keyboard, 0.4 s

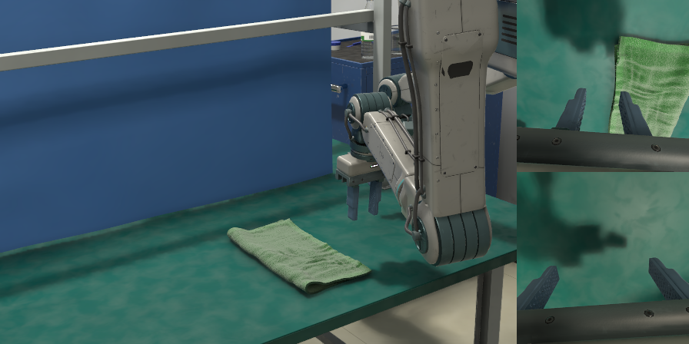R 296 580 1616, 0 100 0, -98 0 -18, 110. L 185 554 1361, -5 100 8, -88 0 -48, 40. Camera 671, -1 32 95, 100 4 0

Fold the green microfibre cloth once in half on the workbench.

L> a58 f13 w76 i2 q1 j1
